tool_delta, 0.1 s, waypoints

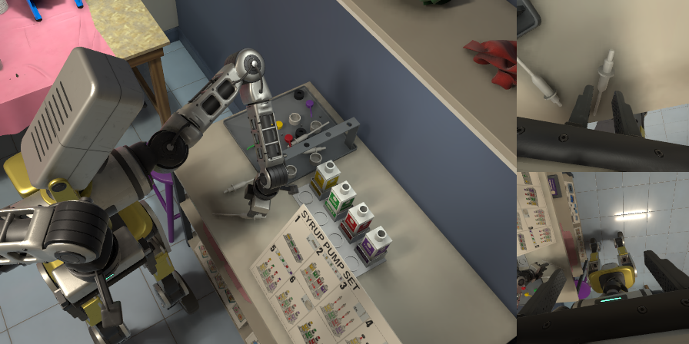R -191 716 233, 0 100 0, -79 0 -62, 110. L 30 1238 655, -25 97 4, -10 2 -99, 28. Base. Camera 1302, 3 84 54, 100 -4 0

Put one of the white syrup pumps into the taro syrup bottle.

R500500500 L561502481498455501500 B500500500
